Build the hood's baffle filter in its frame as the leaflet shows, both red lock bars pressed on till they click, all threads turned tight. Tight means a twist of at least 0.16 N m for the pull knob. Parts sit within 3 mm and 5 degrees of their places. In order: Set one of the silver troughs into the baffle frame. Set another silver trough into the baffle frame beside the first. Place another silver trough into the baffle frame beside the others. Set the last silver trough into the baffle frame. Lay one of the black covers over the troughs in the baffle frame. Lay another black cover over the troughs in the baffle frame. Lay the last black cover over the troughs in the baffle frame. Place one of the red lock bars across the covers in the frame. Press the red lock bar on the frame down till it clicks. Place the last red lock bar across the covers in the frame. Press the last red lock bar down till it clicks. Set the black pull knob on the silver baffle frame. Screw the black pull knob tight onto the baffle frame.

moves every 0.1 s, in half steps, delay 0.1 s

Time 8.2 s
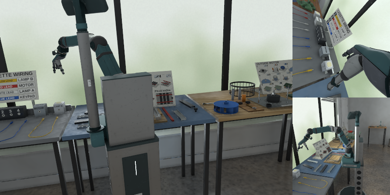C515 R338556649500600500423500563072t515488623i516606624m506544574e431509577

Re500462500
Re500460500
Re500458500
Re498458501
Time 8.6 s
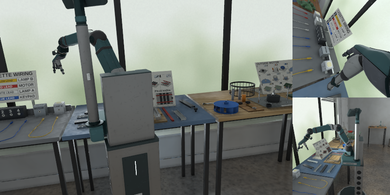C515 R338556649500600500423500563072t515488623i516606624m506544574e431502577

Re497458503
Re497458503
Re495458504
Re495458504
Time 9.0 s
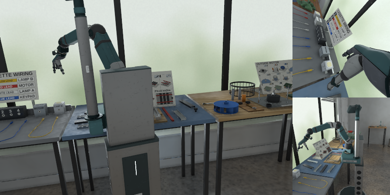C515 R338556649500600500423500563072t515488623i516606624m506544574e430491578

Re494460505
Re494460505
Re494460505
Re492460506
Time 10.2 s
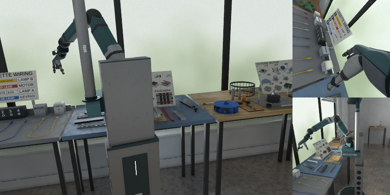C515 R338556649500600500423500563072t515488623i516606624m506544574e427473581

hold
hold
hold
hold
R504498499495508504500t500505501i500495501
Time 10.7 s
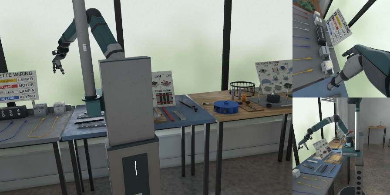C515 R338556649500600500423500563072t515488623i516606624m506544574e427472581

R510498497491516508500t500512501i500489501
R513498494489522512500t500514501i500486501
R515498493487526513500t500513500i500487500
R518500491487530516500t500508500i500497500
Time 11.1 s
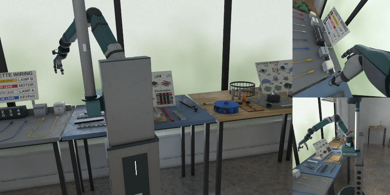C515 R340556648494600494431500572052t515501624i516592625m506544574e429470580

R519500492485530517500t500513500i500486500m500500499
R519502492487530518500t500505500i500495500m500499500
R519500492488528520500t501516499i501484499m500500499
R520500489488528520500t500498500i500502500m500500501
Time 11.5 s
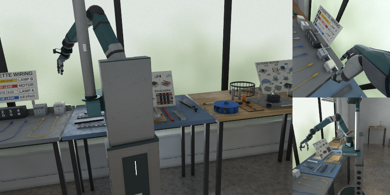C515 R343556646480597488447500585036t515512624i516581625m506543574e433468577

R521500488489528522500
R521502488489526522500i499507500
R521502488490526523500
R523502487492524525500
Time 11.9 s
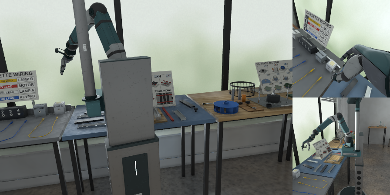C515 R346556643465592486463500593038t515511624i515582625m506544574e436466574

R523502487493524526500
R523502487493522526500
R520504487493518523500
R515502490497514518500
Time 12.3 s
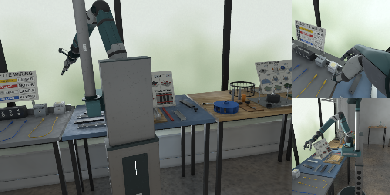C515 R350556641446583489479500598039t515510624i515583625m506544574e441464571

R511502494497508513500
R506500498498504507500
R502500499500502503500
hold
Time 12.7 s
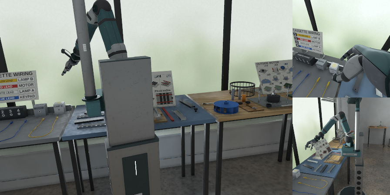C515 R352556639437577491486500599039t515510624i515583625m506544574e443463569

hold
B500500499
B500500490
B500500476
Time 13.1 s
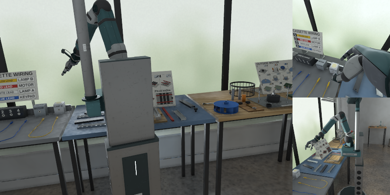C515 R352556640437577492487500599039t515510624i515583625m506544574e443463569

R501500502 B500500467
B500500473
B499500485
B494500488
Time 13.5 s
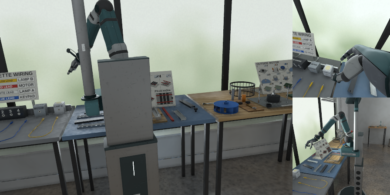C515 R360556648437577496494500600039t515510624i515583625m506544574e445463571

B486500478
B477501462
R504496499 B469501448
R504498499 B463502438
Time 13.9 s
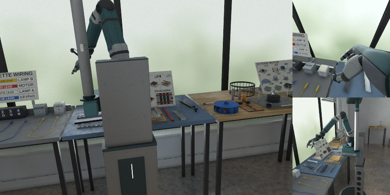C515 R373556649437577503504500600039t515510624i515583625m506544574e450463564

B458503430
B455503423
B453503422
B453503422
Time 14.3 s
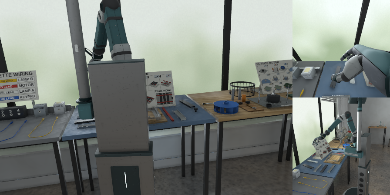C515 R400556648439577516525500597039t515510624i515583625m506544574e458463549

R501500502 B454503424
R501500502 B458503431
B464502440
B471502451
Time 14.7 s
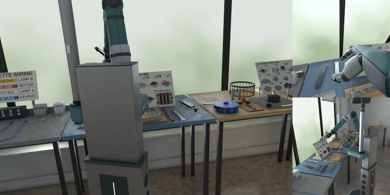C515 R426556642443577528544500590039t515510624i515583625m506544574e462463533

B478501464
R498500501 B486501478
B495500490
R498502501 B500500485
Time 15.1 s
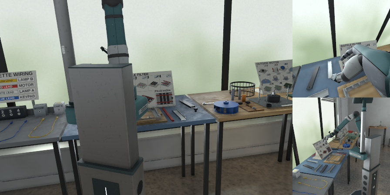C515 R434556638445577532550500586039t515510624i515583625m506544574e463463527

R501502504 B501500472
B500500461
B500500467
B501500483
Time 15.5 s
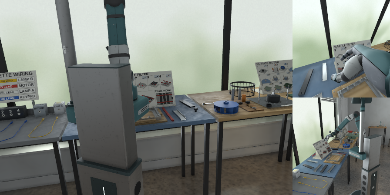C515 R446556640448577536557500582039t515510624i515583625m506544574e465463527

R497500500 B508500496
B519500501
B533500501
B545500500
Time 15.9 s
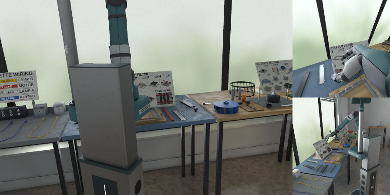C515 R450556644448577537558500581039t515510624i515583625m506544574e468463530

B555500500
B562500500
B566500500
B568500500
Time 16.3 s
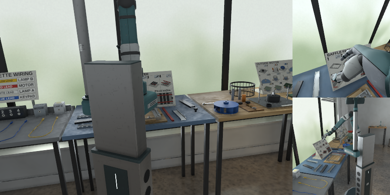C515 R462556668448577537558500581039t515510624i515583625m506544574e480463555

B566500500
B562500500
B553500500
B543500500
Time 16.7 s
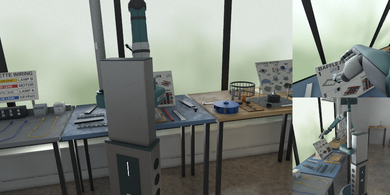C515 R473556691448577537558500581039t515510624i515583625m506544574e492463577

B532500500
B519500500
hold
hold
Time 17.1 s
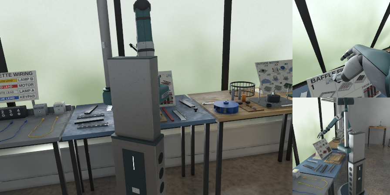C515 R478556700448577537558500581039t515510624i515583625m506544574e496463585

hold
hold
hold
R483512488500496500500
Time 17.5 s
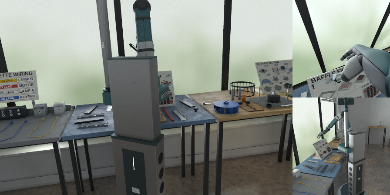C515 R477556699448577537558500581039t515510624i515583625m506544574e496463585

R460526473500492500500
R440544461500486500500
R428552455500484500500
R419558447500480500500
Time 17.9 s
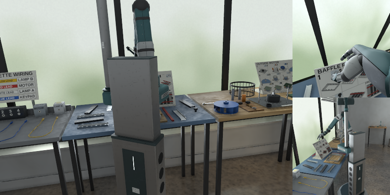C515 R467564692446577532551500586039t515510624i515583625m506544574e493463587

R415560445500480500500
R414560444500480500500
R413560446498478501500
R412560445498478501500
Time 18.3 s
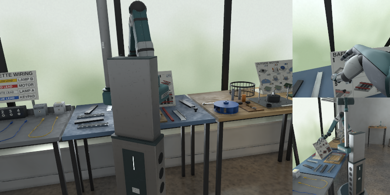C515 R452575682442577525540500592039t515510624i515583625m506544574e489465590

R412560445500478500500
R414560444500478500500
R412560445500478500500
R412560445498478501500
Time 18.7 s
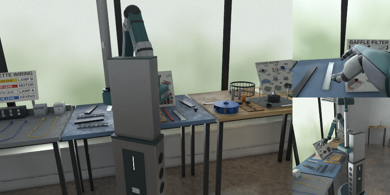C515 R433588670439578515523500597039t515510624i515583625m506544574e479471599

R412558445498478501500
R414558444501476502500
R414558444501476502500
R414560444500478500500
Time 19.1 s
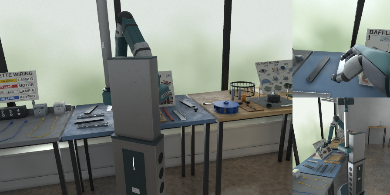C515 R416601658437578505507500600039t515510624i515583625m506544574e466478605

R412560445498478501500
R414560444498478501500
R415560445500478500500
R420560449501480502500
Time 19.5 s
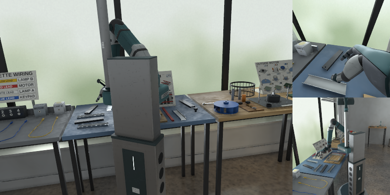C515 R399613647437578494491500600039t515510624i515583625m506544574e452489607

R431560456500484500500
R456554471498490501500
R480544485
R495526494500498500500
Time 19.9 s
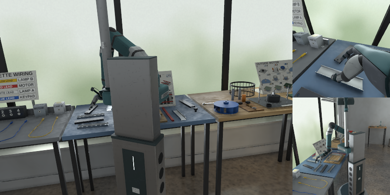C515 R389624641438577489484501599039t515510624i515583625m506544574e442499608

hold
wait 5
R501498502
hold
hold
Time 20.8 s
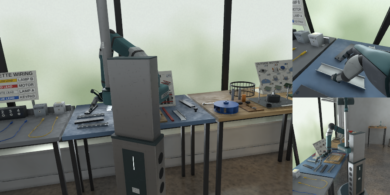C515 R389625641438578489483500599039t515510624i515583625m506544574e442500608

hold
R500518500
R500536500
R499546498
R499544498501500502500
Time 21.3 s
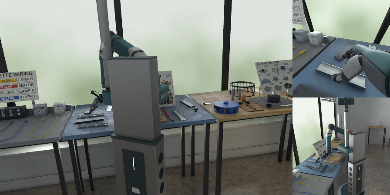C515 R389630641438578489483500599039t515510624i515583625m506544574e440505610

R502538499
R503530500
R501518502
hold
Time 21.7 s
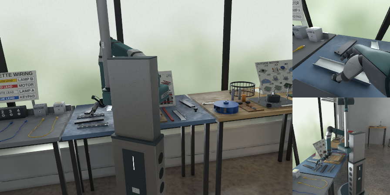C515 R389637641437577489483500599039t515510624i515583625m506544574e438511611

R500500500
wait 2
R500502500
R500504500
R502504499
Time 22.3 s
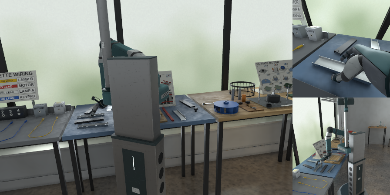C515 R389638641437577489483500599039t515510624i515583625m506544574e437512612

R502504499
R502506499
R500506500
R500508500t499500500
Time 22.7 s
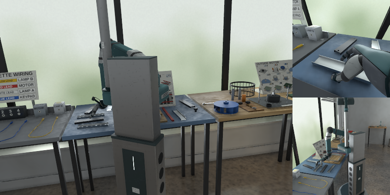C515 R389639640437577489483500599039t516510624i515583625m506544574e437513612

R500500500
Rt498501500
hold
hold
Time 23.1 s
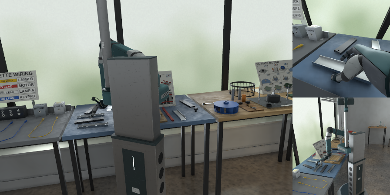C515 R389638640437577489483500599039t516510624i515583625m506544574e437512612

Rt498500500
hold
R501500502t499504500i500494500
R501498502
Rt499504500i500495500
R501498502t499504500i500495500
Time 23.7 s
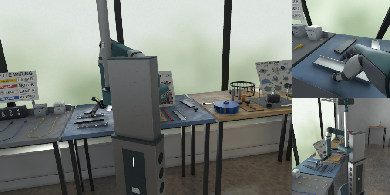C515 R389638640437577489483500599033t515513625i515578625m506544574e437512612

Rt500504500i500495500
Rt500504500i500495500
Rt500504500i500496500
Rt500504500i500496500
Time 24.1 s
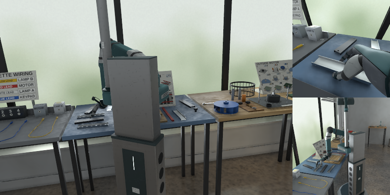C515 R389638641437577489483500599026t515518625i515573625m506544574e437512612

Rt500505500i500496500
Rt500501500i500499500
Rt501506499i501494499m500500498
Rt500511498i501489498m500500497
Rt501513497i502487497m500500497
Rm500500497
R500492500t501514497i501486497m500500497
